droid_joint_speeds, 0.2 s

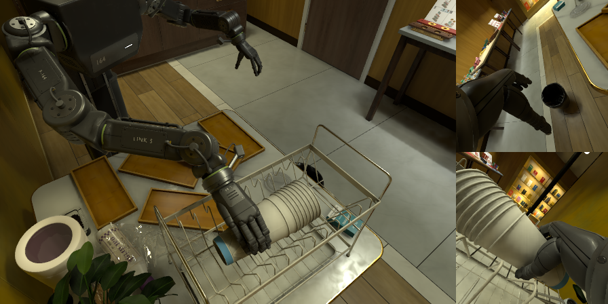R joints 76 25 -69 47 24 -50 63, 791 -289 987, 37 -9 -92, 84 -40 37, 65, tips 13 -1 104, 18 78 105, 3 76 105, -11 75 102, -23 75 92. L joints -33 53 31 125 53 -64 12, 383 419 882, 0 0 -100, -100 0 0, 81, tips 13 10 103, 18 -89 104, 3 -89 105, -11 -90 102, -24 -88 86. Torso joints 719. Base. Camera 900 -555 1509, -37 59 -71, 85 53 0

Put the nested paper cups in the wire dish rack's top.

[0.00, 0.00, 0.00, 0.00, 0.00, 0.00, 0.00, 0.38, 0.000, -0.012, -0.002, 0.000, 0.008, -0.002, 0.000, 0.005, 0.001, 0.000, 0.000, 0.000, 0.000, 0.000, 0.000, 0.00, 0.00, 0.00, 0.00, 0.00, 0.00, 0.00, 0.00, 0.000, 0.000, 0.000, 0.000, 0.000, 0.000, 0.000, 0.000, 0.000, 0.000, 0.000, 0.000, 0.000, 0.000, 0.000, 0.000, 0.000, 0.000, 0.00]
